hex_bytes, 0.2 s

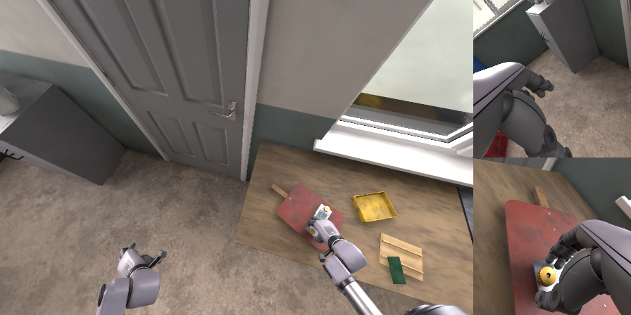R 353 893 74, -1 100 -1, -17 1 98, 41, tips 15 19 124, 23 75 126, 5 75 125, -11 40 66, -27 37 59. L -348 774 -18, -5 99 12, 92 9 -39, 96, tips 15 12 123, 26 -105 124, 5 -106 125, -16 -106 122, -40 -102 103. Base. Head -15 63. Camera 952, 0 89 45, 100 0 0

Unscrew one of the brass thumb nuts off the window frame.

80980080A7FE7F8C1492B800800800800800800800800800800800800800800800800800800800800800000800800800800800800800800800800800800800800800800800800800800
